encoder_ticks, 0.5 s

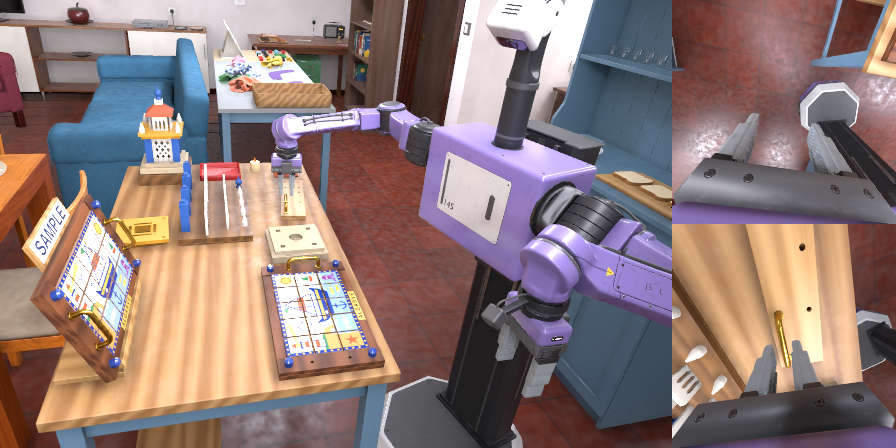R joints 95 113 80 102 -61 -102 -45, 307 -612 77, 0 1 -100, -92 40 0, 24. L joints 129 98 66 134 -35 -132 -110, 340 363 192, 0 0 -100, -27 -96 0, 67. Torso joints 716. Base. Camera 891 688 733, -45 -75 -48, -87 48 6
3124,3334,2955,3213,1353,890,1537,24,3521,3167,2799,3571,1649,547,796,67,716,0,0,2048

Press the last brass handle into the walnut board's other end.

3124,3327,2930,3207,1331,922,1515,24,3521,3166,2799,3570,1649,547,796,67,716,0,0,2048
